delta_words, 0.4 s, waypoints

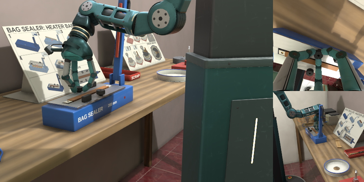R -186 245 963, 0 100 0, 58 -1 81, 20, tips 0 -18 151, 15 9 151, -16 9 151. Base. Camera 326, 0 26 97, 100 0 0

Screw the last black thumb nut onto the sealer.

R right 1 up 1 cw 40 tipleft 1 close 15t500525485i470483477m531482477 B500500500
